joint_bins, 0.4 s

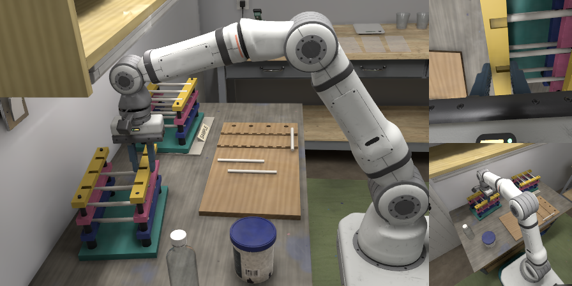R joints -2 26 80 1 75 -96, 635 19 167, 0 1 -100, 99 14 0, 28. Torso joints 276. Base. Camera 307 855 706, 16 -86 -49, -99 -15 -6

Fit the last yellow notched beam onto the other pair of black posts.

128 128 129 128 127 128 96 128 128 128 128
